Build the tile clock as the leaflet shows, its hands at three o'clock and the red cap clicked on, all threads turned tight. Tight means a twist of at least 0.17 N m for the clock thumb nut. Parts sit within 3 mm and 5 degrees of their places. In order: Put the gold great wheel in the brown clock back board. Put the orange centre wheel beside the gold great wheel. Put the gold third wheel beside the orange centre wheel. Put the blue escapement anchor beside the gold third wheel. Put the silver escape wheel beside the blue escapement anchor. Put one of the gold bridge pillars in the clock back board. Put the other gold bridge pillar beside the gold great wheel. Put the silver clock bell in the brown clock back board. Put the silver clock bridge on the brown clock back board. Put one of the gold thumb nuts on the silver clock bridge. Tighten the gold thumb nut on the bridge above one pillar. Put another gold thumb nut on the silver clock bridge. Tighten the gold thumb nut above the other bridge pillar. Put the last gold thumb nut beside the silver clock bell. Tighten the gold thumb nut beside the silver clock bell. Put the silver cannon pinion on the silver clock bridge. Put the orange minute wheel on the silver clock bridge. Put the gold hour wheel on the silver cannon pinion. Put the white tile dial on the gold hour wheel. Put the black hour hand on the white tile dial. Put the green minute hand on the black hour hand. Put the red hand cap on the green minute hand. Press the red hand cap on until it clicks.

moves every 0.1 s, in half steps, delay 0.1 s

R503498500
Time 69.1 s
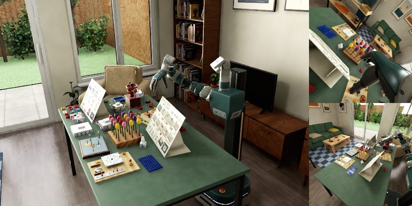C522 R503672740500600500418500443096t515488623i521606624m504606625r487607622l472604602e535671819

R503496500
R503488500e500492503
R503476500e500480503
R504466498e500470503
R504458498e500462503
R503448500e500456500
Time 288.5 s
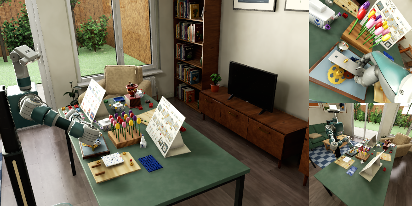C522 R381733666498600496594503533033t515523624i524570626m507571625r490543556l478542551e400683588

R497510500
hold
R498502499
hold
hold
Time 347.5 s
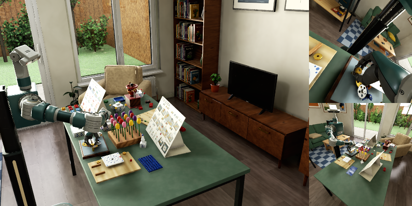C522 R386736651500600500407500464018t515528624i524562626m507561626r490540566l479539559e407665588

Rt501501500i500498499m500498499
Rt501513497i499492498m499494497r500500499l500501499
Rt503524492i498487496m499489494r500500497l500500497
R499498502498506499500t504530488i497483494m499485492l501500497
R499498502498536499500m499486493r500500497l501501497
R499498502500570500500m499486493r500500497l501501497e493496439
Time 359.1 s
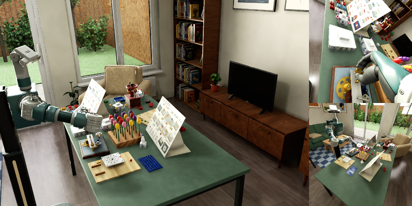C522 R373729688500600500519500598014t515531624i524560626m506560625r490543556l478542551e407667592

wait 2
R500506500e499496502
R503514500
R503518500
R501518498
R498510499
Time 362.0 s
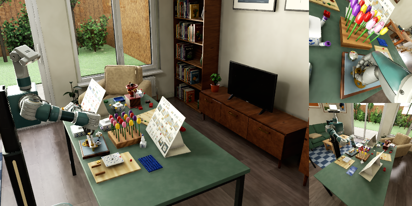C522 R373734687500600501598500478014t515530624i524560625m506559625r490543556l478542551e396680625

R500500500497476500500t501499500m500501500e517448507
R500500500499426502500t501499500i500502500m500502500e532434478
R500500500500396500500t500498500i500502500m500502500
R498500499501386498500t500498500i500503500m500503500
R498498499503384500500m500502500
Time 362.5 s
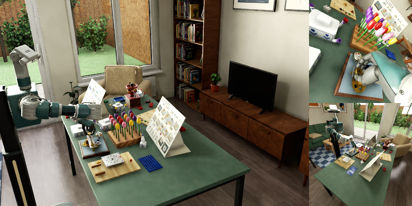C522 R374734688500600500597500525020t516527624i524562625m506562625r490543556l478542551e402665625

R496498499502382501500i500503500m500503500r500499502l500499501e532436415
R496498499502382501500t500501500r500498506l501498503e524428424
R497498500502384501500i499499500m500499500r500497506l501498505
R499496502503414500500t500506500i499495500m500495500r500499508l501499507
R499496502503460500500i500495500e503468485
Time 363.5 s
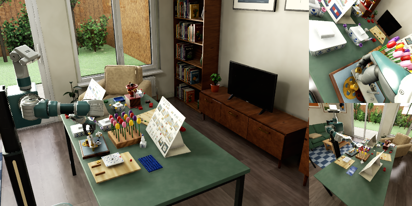C522 R373734688499600500567501575015t515532624i524563626m506562625r490540564l479539558e408653609

R500500503498618499500t502513496i499491497m499493497r500500497
R502498501498618499500i499492498l501501498e458570571
R500500500497618498500i499493498m500495498r500500498l500500498e455564564
R500500500497588498500t501507498i499497499m500498499r500500499l500500499e466538549
R500500500498542499500t500501500i500501500m500501500r500500501l500499501
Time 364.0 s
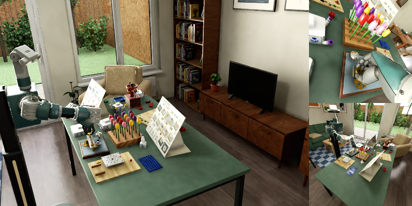C522 R373734687499600500598501482014t514531624i524561625m506560624r490540561l479540555e399671627

R500500500501482498500t500499500i500502500m500502500
R500500500501428498500t501499500i500502500m500502500l500500501e529452472
R500498500501394498500t501499500i500502500m500502500
R498498499500384500500e543426435
R497498498500382500500
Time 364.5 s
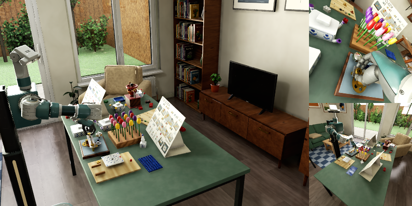C522 R374734688500600500597500525020t515528625i524564625m506563624r490540562l479539556e401665625

R497498498500382500500t499501499e533430418
R496498499502382501500m500501500r500500501l501500501e524428424
R496498502502384501500t500501500i499500500m500501501r500500504l500500504e517420441
R497498500504412501500t501504501i499496501m500497501
Ri499496500
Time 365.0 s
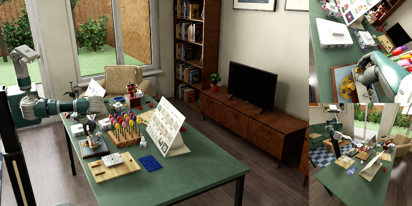C522 R374734688501600499529501596020t514529624i524565625m506564625r490540564l479539558e409647607

R497498500500518500500t501501500i500499500m500499500e501512498
R497500500497572500500t501505498i499497498m500498498r500500499l501500499e495548525
R496500502499604502500t501510496i499495498m500496497r500500497l501500497
R499500502500616500500t502512496i499494498m500494497e479576566
R499500502498618499500t502512496m500495498r500500497l501500497
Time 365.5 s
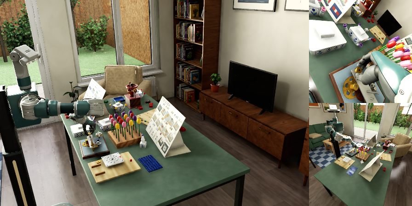C522 R373734687499600500567501575015t514532624i524563625m506562624r490540564l479539558e408652609

R500498503497618498500t502512496i499494498r500500497e464568580
R500498503498618499500l500500498
R500498503498618499500i499495499r500500498l500500498e455570561
R500498500498588499500t501506499i500498500m500498500r500500499l500500499
R500498500498542496500t501500500i500501500m500501500r500500501l500500501
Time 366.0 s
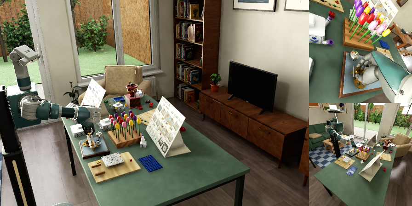C522 R373734687499600501598501482015t514531624i523562625m506561624r490540560l479539554e399671627

R502500501500482497500t501499500i500502500
R502500501500428500500m500502500e529450472
R500498500500396500500
R498498499500384500500m500501500e543426435
R496500499502382501500
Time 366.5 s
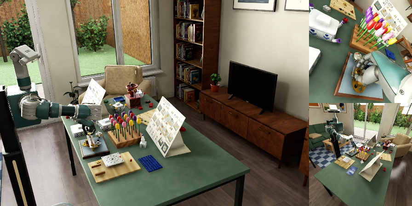C522 R373734688500600500597500525020t515528624i524564625m506563625r490540561l479539556e401666624

R497498498502382501500e534428416
R498498499503384500500e525424425
R497498500502384501500t500500501m500501501r500500502l500500502
R494498501502412501500t500502500i500501500m500500501r500500505l500500504
R496496502502458501500t501505499i500498500m500499500r500501503l500500503
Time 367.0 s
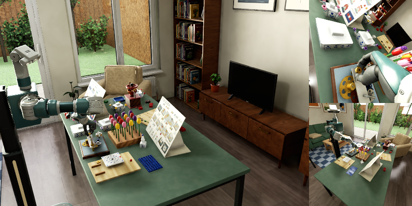C522 R374734688501600499529501596020t515529624i524565625m506563625r491540563l479539557e409647607

R497500500502518501500t501511497i499494499m500495498r499501499l500500499
R497500500500572500500t501511497i499493499m500494498l501500497e496550519
R497500500500606500500t501509498i499496499m500496499r500500497
R498500503500616500500t502509497i499494498m500495498r500500497l501501498e479572568
R499500502498618499500t502512497l501501498
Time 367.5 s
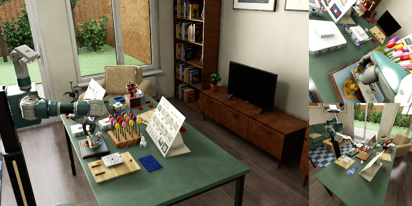C522 R373734687500600500567500575016t514532624i523563625m506562625r490540562l479539556e408653609

R500500503498618499500t502513496r500500497l500500498e464566580
R500500503498618499500l500500498
R502500501498618499500r500501497l500500498
R500500500498590499500l500501498e464554541
R500500500498544499500
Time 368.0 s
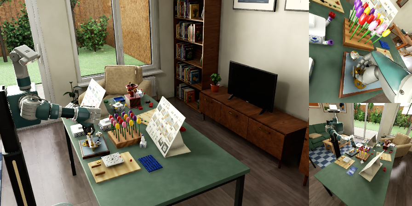C522 R373734687500600501598501482015t514531624i523562625m506561624r490541558l479540553e399672627

R502500501498512499500
Rt504513496r500501499l500501499
hold
Rt502506498i500498499m500498499
Rt499500500i500501500m500501500r500499501l500499501
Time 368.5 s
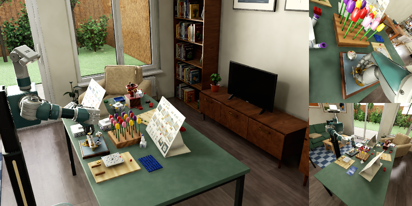C522 R373734687500600500596500472015t514531624i523562625m506561624r490542556l478542551e396674630

R502500501500470500500t499499500
R502500501501426498500t500499500i500502500m500502500
R498500499501394498500m500502500e544432448
R497498498500384500500i500501500
R498498499500384500500e540426425
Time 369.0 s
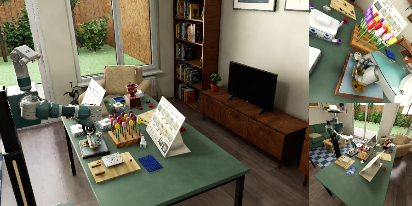C522 R373734688500600500597500526021t514528624i523564625m506563624r490541557l478541552e401667624

R498498499502384501500e533424421
R497498500502382501500
R496498499502382501500t501500500i500502501m500501501r500499504l501499504e515424440
R496498499503412502500t501505501m500497501r500499509l501498507
Rt501501500m500501500
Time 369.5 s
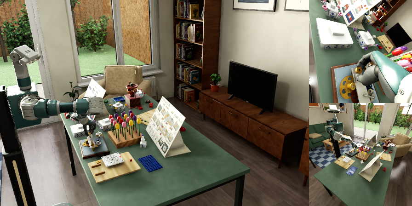C522 R374734687501600499529501596021t514529624i523566625m506564625r490540560l478540555e409648607

R496500502502518501500t501506499i500496499m500498499r500500503
R498500503500572500500t501509497i500494498m500496498r500500498l500501498e494554523
R499500502498606499500t501511497i500494499m500495499l501500497
R499500502498616499500t502511497i499495499m500494498r500500497l501501497e478572570
R499500502498618499500t502513496i499495498r500500497l501501498
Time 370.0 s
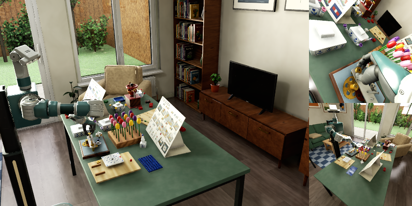C522 R373734687500600500566500575016t514532624i524563625m506562625r490540563l479539557e408653609

R500500503498618499500i499494498r500500497l500500498e462570579
R500498503498620499500i499495499r500500497l500500498
R502498501498618499500e453568565
R500500500498590499500t502507498i500498499m500498499r500500499e465542546
Rt501500500i500501500m500501500r500500502l500500501
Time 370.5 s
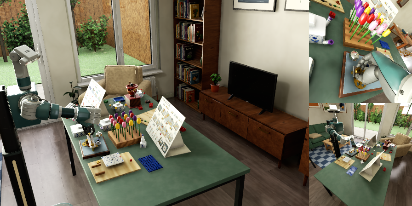C522 R373734687499600501599501483015t514531624i523562625m507561624r491540559l479540554e399672627

R502498501500482497500t500499500i500502500m500501500
R502498501500428497500t500499500i500502500m500502500r500500501e528454473
R500500500501396498500e543428452
R498500499500386500500i500499500
R497498498500384500500i500499500e540426425
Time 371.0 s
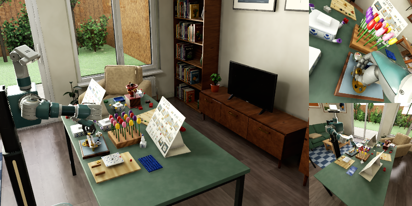C522 R374735688500600500597500526021t514528624i524564625m507564624r491540561l479540555e401665625

R497498498502384501500t500502499
R496498499502382501500e525428422
R496498499502384501500t501500500i500502501m500501501r500500502l500500502e517420441
R497496500502412501500t501503501m500497501r499501505l500499505
Rm500501501
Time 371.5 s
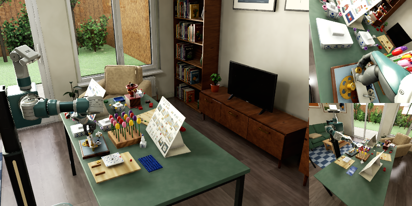C522 R374734687501600499529500596020t514530624i524565626m507565625r491540562l479540556e409647607

R496500502502518501500t501500500i500498500m499500500
R497502500500574500500t501504499i500496499m499498499r500501500e497560515
R499500502500606500500t501507497i499495498m500496498r500500497l501500497e489572544
R498500503498616499500t501508497i499495498m500495498
R499500502498618499500t501509497r500500497e471572577
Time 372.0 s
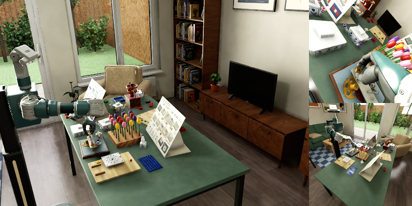C522 R373734687500600500567500575016t515532624i524563625m506562625r490541564l479539558e408652610

R500498500498618499500t502511497i499495499r500500497l501501497
R502498501498618499500t502512497m500497499e458570571
R502500501498618499500r500500498l500500498
R500498500497588498500t501506498i500498499m500499499r500500499l500499500
Rt501500500i500501500m500501500r500500501l500500502
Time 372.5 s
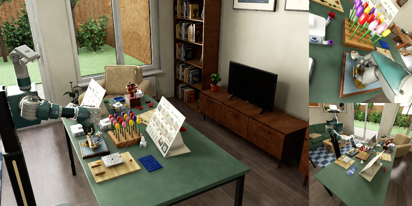C522 R373734688499600501598501482015t514531624i524562625m506561624r490540560l479539554e399671627

R501500498500482497500t500499500i500502500m500501500e508482496
R500500500501428498500m500502500
R500500500502394501500m500501500e543430449
R498500499502384501500
R498498499501382498500e540426425
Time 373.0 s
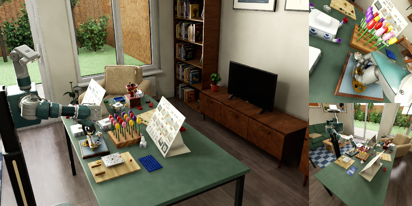C522 R373735688500600500597500525020t515529624i524564625m506563624r490540561l479540556e401666624

R496498499501382498500t500502499
R497496500502382501500e524422427
R497498500502382501500t501500500i500501500m500502501r500500503l500499502
R497496500502412501500t500498501i500497501m500497501r500500505l500500504
R497496500502458501500t500499501i500501501m500501501r500500504l500500503
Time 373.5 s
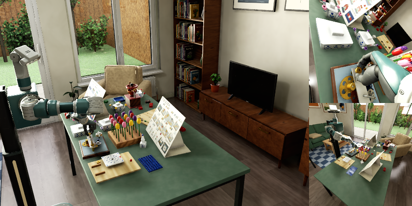C522 R374735688501600499529500596020t515530624i524565625m506564625r490540563l479539557e409648607

R494498501502518501500t501505499i499498499m500499499r500500501l501500500
R497500500500572500500t501511497i499495498m500497498r500500497l501500497e495552521
R497502500500606500500t501515496i499492498m500493498
R499500502498616499500t501512497i499492498m500493498r500500497l501500497e478572570
R499500502498616499500m500495499r500500497
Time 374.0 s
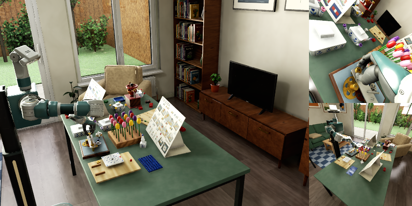C522 R373734687500600500567500574014t514532623i524563625m506561624r490540563l479539557e408653609

R499500502498616499500l500500498e462568579
R499500502498618499500t503513496r500500497l500500498
R500502503498618499500t503512496i499495498e455564564
R500502500498588499500t502506498i500498499m500498499r500500499e467536548
R500500500498542499500t500501500i500501500m500501500r500500502l500500501
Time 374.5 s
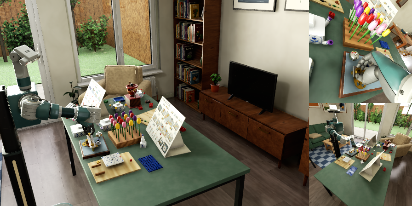C522 R373734687500600501598500482014t513531624i523562625m506560625r490540559l479539554e399671627

R500500500498482499500t500499500i500501500r500500502
R502500501500428500500t500499500i500502500m500502500
R500500500501394498500t501499500i500503500m500502500e541432451
R498500499501384498500i500502500m500502500
R496498499500382500500e537426429
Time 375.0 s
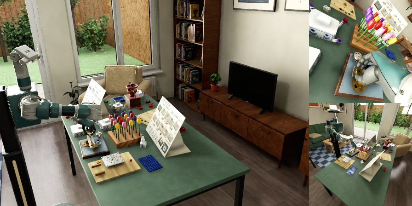C522 R374735688500600500597500525021t514528624i524565625m506562625r491540561l479539555e401665625

R497498500502382501500i500499500
R497498500502384501500i500500501m500502500r500500501l500500501e525428422
R496498499502384501500t501500501i500502501m500501501r500500504l500500504e517422441
R497496500502412501500t501505500i500496500m500497500r499500505l500500505
R497498500502458501500t501503500i500498500m500499500l500500503
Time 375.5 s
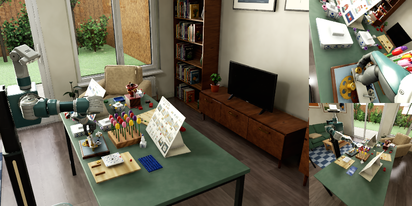C522 R374735688501600499529501596021t515529625i524566626m506564625r491540564l479539557e409647607

R496498502502518501500t501507498i499495499m500497499r500501500l501500500e500514500
R497500500500572500500t501511496i499494498m500495498r500500497l501500497
R499500502500606500500t502513496i499493498m500494498e489572544
R499500502498618499500i499493498r500500497l501500497
R499500504498618499500r500500497e471572577
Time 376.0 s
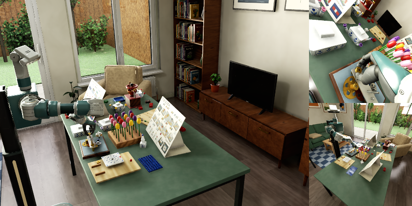C522 R373735687500600500567500575015t515533624i524563625m506562625r490540563l479539557e408652610

R500500503498618499500t502513496l501500498e465570575
R502498501498618499500r500500497l500500498
R502500501498618499500e453572560
R500500500497588498500r500501497l500500498
R500498500497544498500
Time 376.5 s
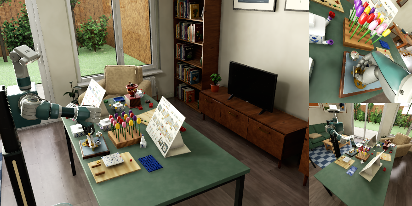C522 R373735687499600501598501482015t514532624i523562625m506561624r490540559l479539554e399671627

hold
Rt503514496r500501499l500501499
hold
Rt501507498i500498499m500498499
R502500501501498498500t499500500i500501500m500501500r500499500l500499501
R502500501501470498500t500499500
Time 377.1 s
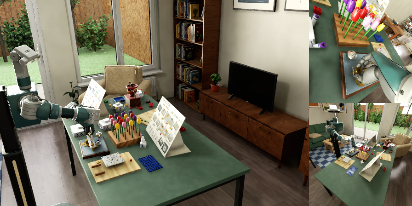C522 R373734687500600500596500472015t514531624i524562625m506561624r490541557l478540552e396674630

R500500500502426501500t500499500i500502500m500502500e533452467
R500498500502396501500t500499500i500502500m500502500
R498498499501384498500e545424436
R497498498501382498500
R497498498502382501500t500501499e532428420
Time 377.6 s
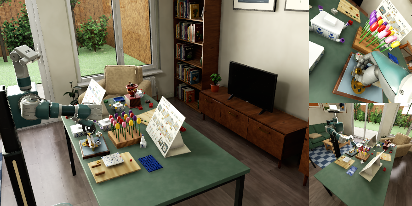C522 R374735688500600500594500535021t514528624i524564625m506563625r491540557l478539553e404662621

R496498499502384501500m500501500r500500502l501500502
R497498500502384501500t501501500i500501500r500500506l501500503e516420443
R496498502502412501500t501503501i500496501m500497501r500500508l500500506
R499498502502458501500l500500505
R496500502502518501500t501502500i500498500m500499500
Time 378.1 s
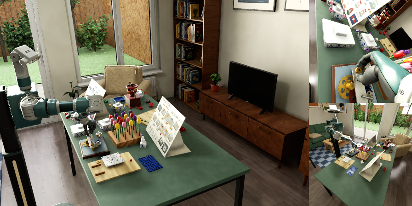C522 R374735688501600499524500597020t514529624i524565626m506564625r491540563l479539556e409644606

R497500500500572500500t501504499i500498499m500500499e496558517
R497500500500606500500t501510497i499497498m500497498r500500498l500501498e487574547
R499500502498616499500t502513496i499494498m499494498r500500497l501500497
R499500502498618499500m499494498l501501497e471572577
R500500503498618499500t502513496i499493498m500494498r500500497l501501498
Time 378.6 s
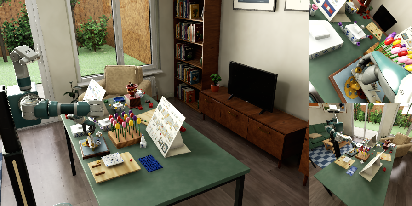C522 R373735687500600500574500567016t514532624i524563625m506562625r491540564l479539557e407657613

R500498503498618499500t502514496r500500497l500500498e457570572
R500498503498618499500t502514496l500500498
R499500502498588499500t501507498i499498499m500498499r499500500l500500499
R500500500498542499500t501500500i500501500m499500500r500500502l500500501
R502498501500482497500t501499500i500502500m499501500e508480499
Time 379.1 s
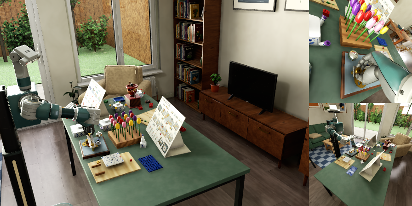C522 R373735687499600500597501478015t513531624i524562625m507561625r490540561l479540554e397674628

R500498500501428498500t501499500i500502500m500502500
R500500500501396498500t501499500i500503500m500502500e541432451
R498500499500386500500i500502500m500502500
R497498500500384500500e541428424
R496498499502382501500t500501499e533426421
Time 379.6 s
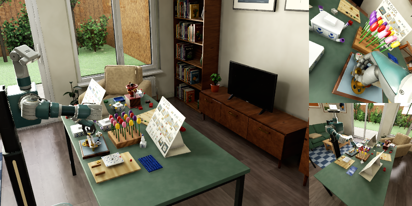C522 R374735688500600500594500535021t514528625i524565625m506563625r491540562l479540556e403663621

R496498499502382501500
R496498499502384501500t501501500i500501500r499500504l500499503e518418439
R497496500504414501500t501504501i500496501m501496501l500499504
R498496503502458501500m501501501
R496500502500518500500t500504500i500495500
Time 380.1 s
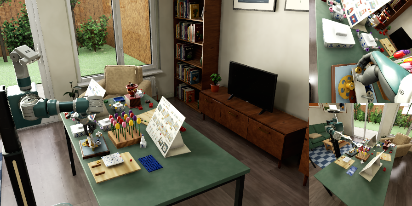C522 R374735688501600500524500597020t515530624i524565625m506563625r490540566l479539558e409645605

R496500502500572500500t500504499i499498499m500498499r500501499e497558515
R497500500500606500500t501509497i499498498m499495498r500500497l501501498e489572544
R499500502500616500500t502513495i499495497m499493497
R500500503498618499500i499494498r500500497l501500497e470576574
R502500501498618499500t502513496i499493498m500494498r500500497l501500498e464570577
